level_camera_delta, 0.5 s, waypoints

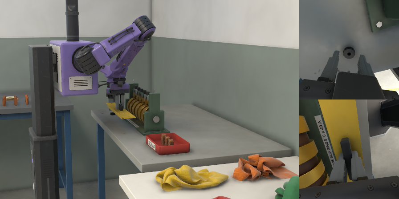R -158 429 2222, 0 100 0, -95 0 -30, 15. L -220 493 2511, 0 100 0, -21 0 -98, 44. Base. Camera 1356, 0 17 98, 100 0 0

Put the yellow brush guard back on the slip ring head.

R574340524500499500485 L500500500 B500500500
